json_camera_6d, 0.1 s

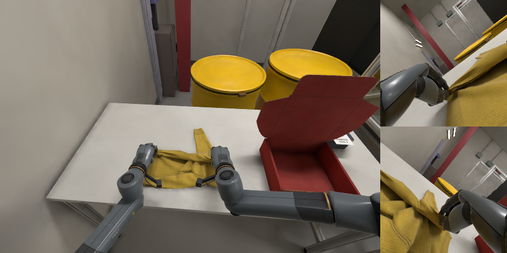R 104 141 714, 1 35 94, 3 -94 35, 0, tips 17 43 121, 25 59 124, 6 59 124, -13 55 121. L -165 124 765, 6 15 99, -6 99 -14, 0, tips 17 -44 122, 24 -58 125, 6 -56 124, -13 -52 121. Base. Head 7 46. Camera 669, 0 -70 -72
{"right": {"position": [0.104, 0.141, 0.714], "rotation": [-0.999, -0.023, 0.022, 0.030, -0.937, 0.348], "gripper": 0.000, "thumb": [0.017, 0.043, 0.121], "index": [0.025, 0.059, 0.124], "middle": [0.006, 0.059, 0.124], "ring": [-0.013, 0.055, 0.121]}, "left": {"position": [-0.165, 0.124, 0.765], "rotation": [0.997, 0.051, -0.065, -0.060, 0.988, -0.144], "gripper": 0.000, "thumb": [0.017, -0.044, 0.122], "index": [0.024, -0.058, 0.125], "middle": [0.006, -0.056, 0.124], "ring": [-0.013, -0.052, 0.121]}, "base": [0.000, 0.000, 0.000], "head": [0.119, 0.800]}

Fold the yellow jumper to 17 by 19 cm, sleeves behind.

{"right": {"position": [0.103, 0.150, 0.717], "rotation": [-0.999, -0.029, 0.026, 0.036, -0.942, 0.334], "gripper": 0.000, "thumb": [0.019, 0.053, 0.117], "index": [0.024, 0.052, 0.121], "middle": [0.006, 0.055, 0.123], "ring": [-0.013, 0.055, 0.121]}, "left": {"position": [-0.167, 0.128, 0.767], "rotation": [0.997, 0.054, -0.063, -0.061, 0.992, -0.114], "gripper": 0.000, "thumb": [0.019, -0.055, 0.117], "index": [0.023, -0.048, 0.120], "middle": [0.006, -0.052, 0.122], "ring": [-0.013, -0.052, 0.121]}, "base": [0.000, 0.000, 0.000], "head": [0.119, 0.800]}
